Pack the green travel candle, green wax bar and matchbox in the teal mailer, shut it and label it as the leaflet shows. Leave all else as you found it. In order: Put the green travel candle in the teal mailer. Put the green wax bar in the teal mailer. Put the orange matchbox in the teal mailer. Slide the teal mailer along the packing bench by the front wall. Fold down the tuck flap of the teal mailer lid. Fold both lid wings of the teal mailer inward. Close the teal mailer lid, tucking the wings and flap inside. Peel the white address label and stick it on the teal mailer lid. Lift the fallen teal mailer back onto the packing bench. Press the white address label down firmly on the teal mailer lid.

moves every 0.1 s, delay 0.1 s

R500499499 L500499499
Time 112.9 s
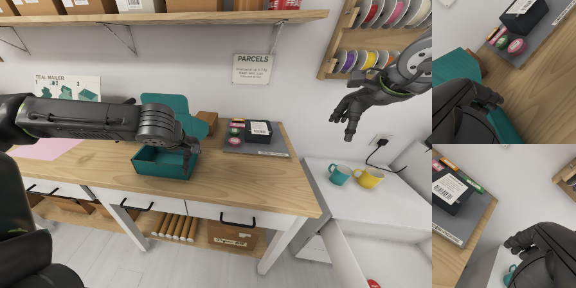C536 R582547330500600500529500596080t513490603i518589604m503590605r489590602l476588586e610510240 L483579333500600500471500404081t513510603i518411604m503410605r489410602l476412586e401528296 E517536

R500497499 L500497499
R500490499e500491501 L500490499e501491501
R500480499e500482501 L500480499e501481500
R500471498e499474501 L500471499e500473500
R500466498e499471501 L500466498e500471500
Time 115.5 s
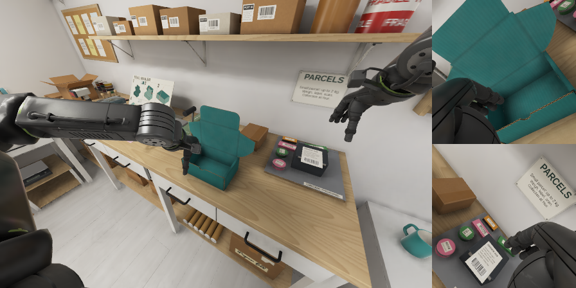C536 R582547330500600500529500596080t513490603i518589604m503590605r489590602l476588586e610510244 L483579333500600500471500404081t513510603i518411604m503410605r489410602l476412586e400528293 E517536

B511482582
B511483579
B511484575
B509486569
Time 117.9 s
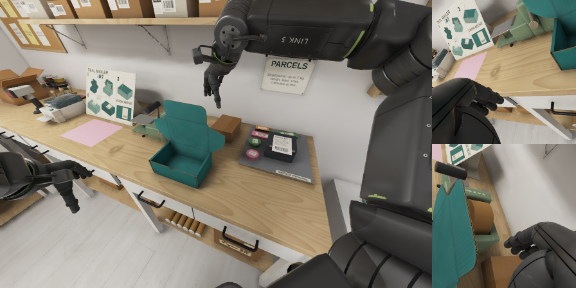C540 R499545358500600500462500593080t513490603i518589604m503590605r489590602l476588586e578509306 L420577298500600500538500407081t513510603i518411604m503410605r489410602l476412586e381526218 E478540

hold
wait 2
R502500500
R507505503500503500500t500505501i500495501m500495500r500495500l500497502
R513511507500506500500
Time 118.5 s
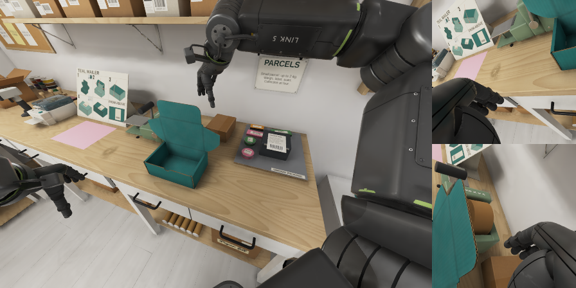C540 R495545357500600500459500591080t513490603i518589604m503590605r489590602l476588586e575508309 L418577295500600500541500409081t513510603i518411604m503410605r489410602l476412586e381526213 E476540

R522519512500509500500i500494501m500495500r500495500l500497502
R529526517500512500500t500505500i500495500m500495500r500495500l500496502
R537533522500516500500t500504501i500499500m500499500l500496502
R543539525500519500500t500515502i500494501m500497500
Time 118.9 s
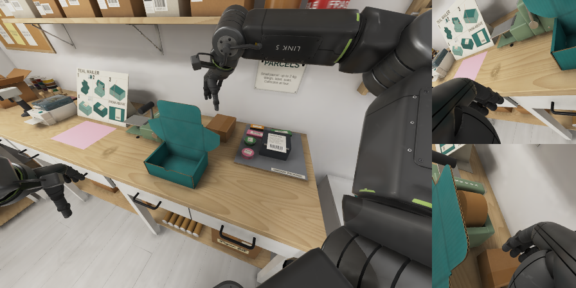C540 R500550361500600500466500594074t513495604i518582606m503584605r490584602l476584588e578511309 L418577295500600500541500409081t513510603i518411604m503410605r489410602l476412586e381526213 E476540

R547543527500521500500t500503500i500499500m500499500e517517502
R548544528501521500500t500512500i500493500m500496500
R548544529501521500500t501517499i500490500m500494500e515523505
R548544529501521499500t500494499i500503499m500499500e515528508
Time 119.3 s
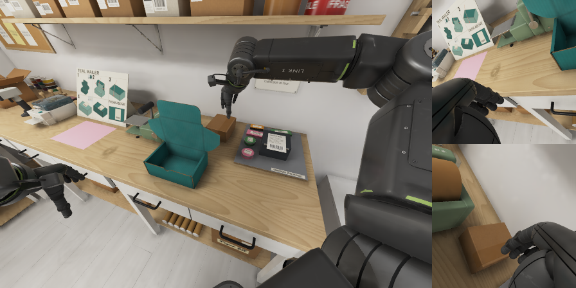C540 R513563369499600499487501599062t513505605i518577606m503581605r490581602l476581589e584516310 L418577295500600500541500409081t513510603i518411604m503410605r489410602l476412586e381526213 E476540

R549544530500522499500
R549544530501522499500
R548543529501521500500e510529507
R544540526501519500500e507527507
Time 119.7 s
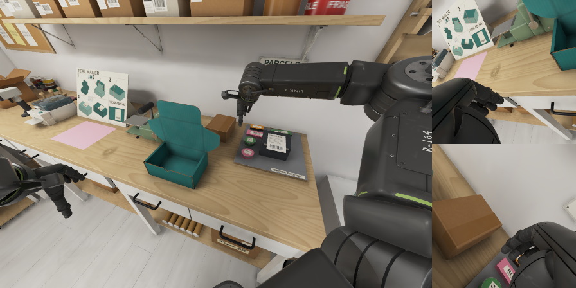C540 R528577379500600499510501599066t513501605i518580605m503580605r490581602l476581589e588525312 L418578295500600500541500409081t513510603i518411604m503410605r489410602l476412586e381526213 E476540

R536532520501516500500
R527523515501512499500
R519516511501509499500
R514512508500507500500
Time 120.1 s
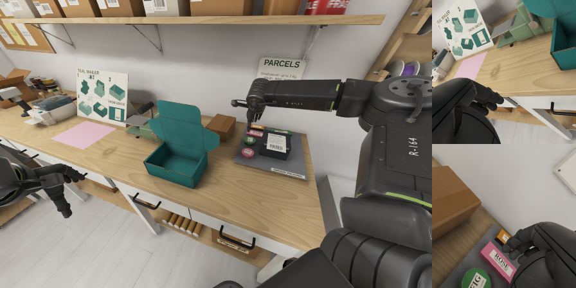C540 R540588387500600500528500596068t513499604i518580605m503580605r490581602l476581589e590532313 L418577295500600500541500409081t513510603i518411604m503410605r489410602l476412586e381526213 E476540

R509508505e500508503
hold
hold
hold
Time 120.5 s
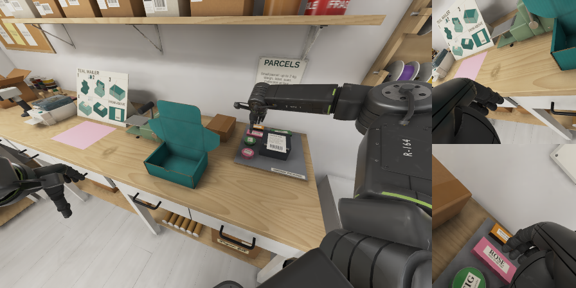C540 R544591389500600500534500594068t513499604i518580605m503580605r490581602l476581589e591534314 L418577295500600500541500409081t513510603i518411604m503410605r489410602l476412586e381526213 E476540

R501499499
hold
R501501500
R501512502
R501526504e497514506
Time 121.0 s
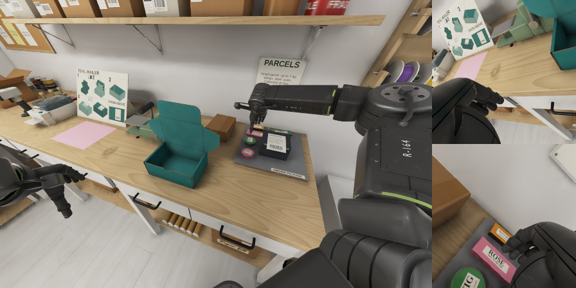C540 R544592389500600500534500594068t513499604i518580605m503580605r490581602l476581589e591535314 L418577295500600500541500409081t513510603i518411604m503410605r489410602l476412586e381526213 E476540

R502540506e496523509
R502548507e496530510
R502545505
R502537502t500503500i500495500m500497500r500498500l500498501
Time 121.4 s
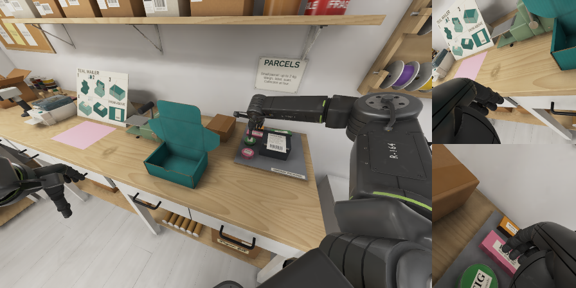C540 R545602391500600500534500594068t513499604i518580605m503580605r490581602l476581589e590540316 L418577295500600500541500409081t513510603i518411604m503410605r489410602l476412586e381526213 E476540

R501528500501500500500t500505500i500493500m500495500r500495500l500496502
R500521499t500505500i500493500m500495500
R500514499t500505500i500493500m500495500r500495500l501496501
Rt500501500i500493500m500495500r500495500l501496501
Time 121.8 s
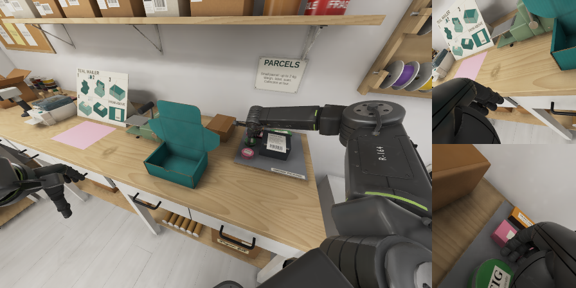C540 R545613392500600500534500594060t513502604i518573605m503575605r490577602l476577591e589545318 L418577295500600500541500409081t513510603i518411604m503410605r489410602l476412586e381526213 E476540

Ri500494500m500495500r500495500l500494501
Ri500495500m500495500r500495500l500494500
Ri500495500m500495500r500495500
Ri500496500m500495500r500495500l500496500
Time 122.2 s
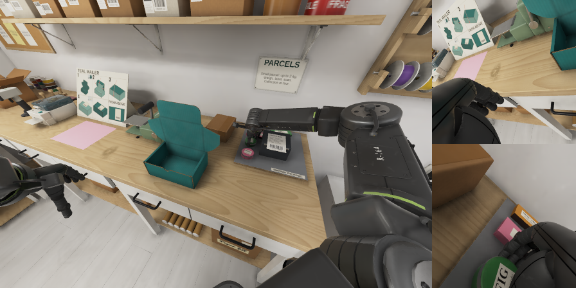C540 R545614392500600500534500594053t513501604i518566605m503569605r490570602l477570592e589546318 L418577295500600500541500409081t513510603i518411604m503410605r489410602l476412586e381526213 E476540

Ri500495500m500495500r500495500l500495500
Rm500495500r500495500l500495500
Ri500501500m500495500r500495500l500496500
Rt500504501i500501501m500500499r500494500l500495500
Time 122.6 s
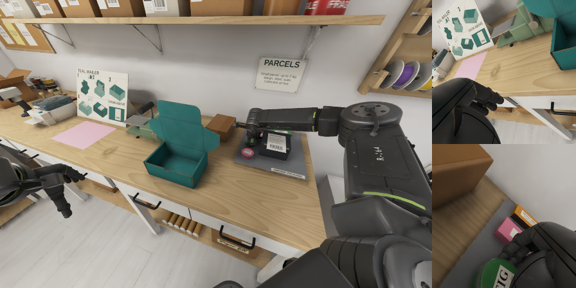C540 R545614392500600500534500594050t513500604i518562605m503564605r490564602l477564592e589546318 L418577295500600500541500409081t513510603i518411604m503410605r489410602l476412586e381526213 E476540

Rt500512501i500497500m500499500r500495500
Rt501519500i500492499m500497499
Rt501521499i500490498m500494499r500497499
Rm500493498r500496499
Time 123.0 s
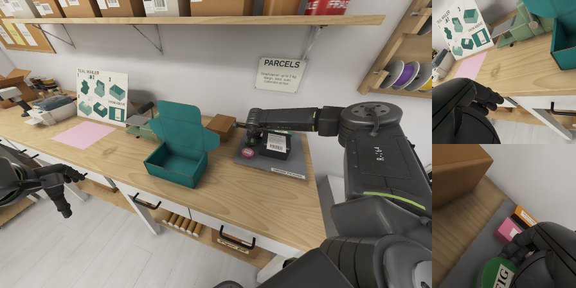C540 R545614392500600500534500594048t513503605i518563606m503565606r490560602l477560592e589546318 L418577295500600500541500409081t513510603i518411604m503410605r489410602l476412586e381526213 E476540

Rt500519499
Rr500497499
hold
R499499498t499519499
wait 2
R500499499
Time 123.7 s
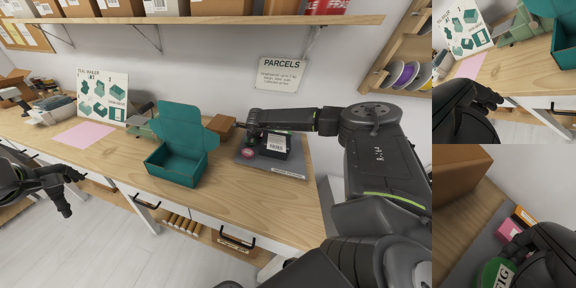C540 R545614392500600500534500594047t513503605i518562605m503564605r489560602l477560592e589546318 L418577295500600500541500409081t513510603i518411604m503410605r489410602l476412586e381526213 E476540

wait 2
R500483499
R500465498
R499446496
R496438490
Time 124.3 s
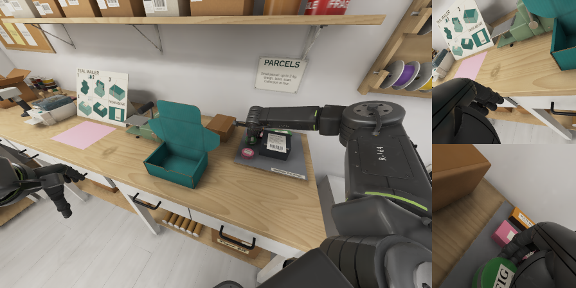C540 R545612392500600500534500594047t513503605i518562605m503564605r489560602l477560592e589545318 L418577295500600500541500409081t513510603i518411604m503410605r489410602l476412586e381526213 E476540

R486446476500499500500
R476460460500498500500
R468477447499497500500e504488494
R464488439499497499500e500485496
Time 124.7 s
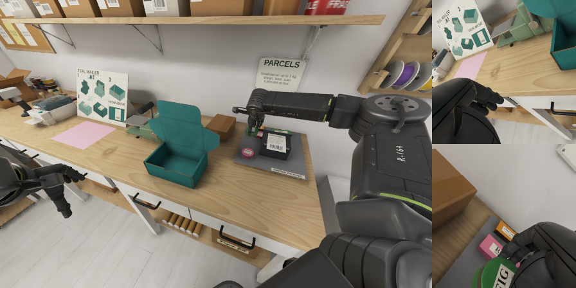C540 R541594386499600501534499594047t513503605i518562605m503564605r489560602l477560592e592540315 L418577295500600500541500409081t513510603i518411604m503410605r489410602l476412586e381526213 E476540

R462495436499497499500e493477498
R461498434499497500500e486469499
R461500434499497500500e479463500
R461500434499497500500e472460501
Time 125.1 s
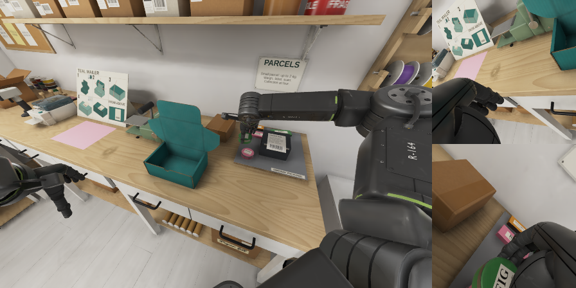C540 R531591370500600501531499595047t513503605i518562605m503564605r489560602l477560592e592534314 L418577295500600500541500409081t513510603i518411604m503410605r489410602l476412586e381526213 E476540

R461500434t498519498r501498500e465459503
R460500436499497500500e455456502
R454501442e439451501
R447501451499497500500e424447496
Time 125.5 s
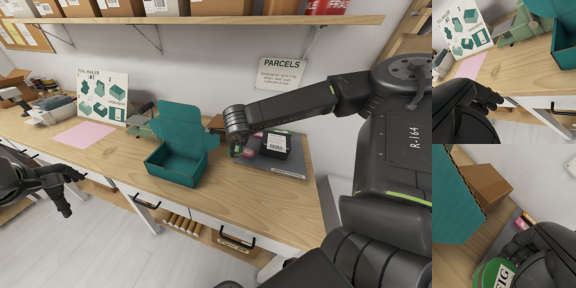C540 R517591348500600501528499596047t512503604i518562605m503564605r489560602l477560592e582522314 L418577295500600500541500409081t513510603i518411604m503410605r489410602l476412586e381526213 E476540

R439501465e415456495
R433501480499497500500e416473497
R429501496
R429502509499498500500t501519499i499491498
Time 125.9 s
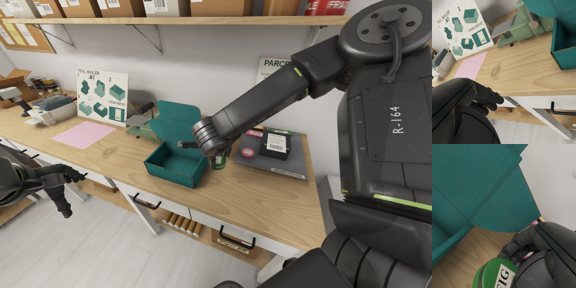C540 R502591336500600501525499597047t511503604i518562605m503564605r490560602l477560592e558508313 L418578295500600500541500409081t513510603i518411604m503410605r489410602l476412586e381526213 E476540

R429502518499498501500
R430502523
R430502525500498501500
R431501526
